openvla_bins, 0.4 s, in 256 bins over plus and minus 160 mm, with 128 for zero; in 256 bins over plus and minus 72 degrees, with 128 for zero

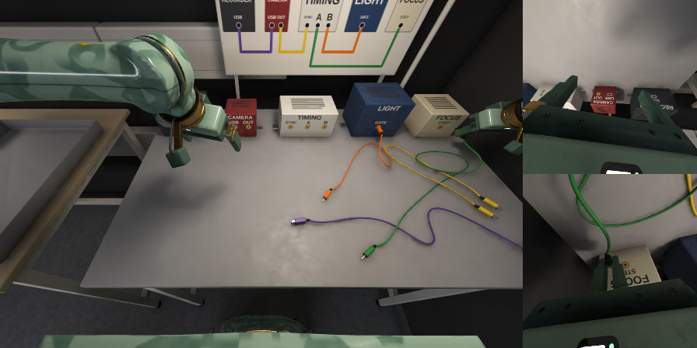R 620 -128 601, 1 11 99, -100 0 1, 10. L -112 -76 445, 10 23 97, -97 -21 15, 110. Base. Head 0 52. Camera 462, 0 -61 -79

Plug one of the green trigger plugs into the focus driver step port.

121 128 132 127 128 127 0 128 128 128 128 128 128 255 128 128 128 128 128
